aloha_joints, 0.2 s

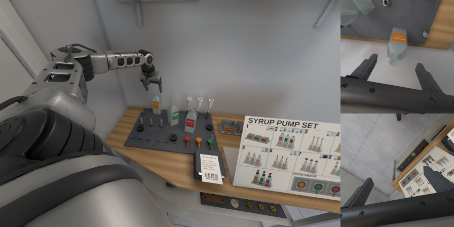R joints -18 131 40 103 -49 94 -144, 370 -283 432, 0 0 -100, 0 100 0, 110. L joints 110 73 -120 68 92 -66 24, 488 583 209, 26 14 -95, -48 87 0, 84. Torso joints 483. Base. Head 44 40. Camera 101 60 547, 55 54 -64, 70 -71 0
[1.917, 1.268, -2.090, 1.191, 1.612, -1.159, 0.424, 0.76, -0.318, 2.287, 0.698, 1.801, -0.852, 1.644, -2.516, 1.00, 0.483, 0.000, 0.000, 0.000, 0.776, 0.690]

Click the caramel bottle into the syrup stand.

[1.854, 1.237, -2.090, 1.147, 1.632, -1.107, 0.438, 0.76, -0.319, 2.287, 0.699, 1.800, -0.852, 1.644, -2.517, 1.00, 0.483, 0.000, 0.000, 0.000, 0.773, 0.690]
